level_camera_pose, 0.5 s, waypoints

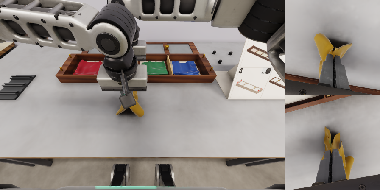R -45 285 312, 0 99 -10, 100 0 0, 2. L -45 286 211, 0 99 11, -100 0 0, 2. Base. Head 0 52. Camera 409, 0 79 62, 100 0 0
R489571328500599490600500500002 L489572303500599511400500500002 B500500500 E500500

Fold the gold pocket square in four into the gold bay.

R489560329499599490600501491004 L487560304501599510400500509001
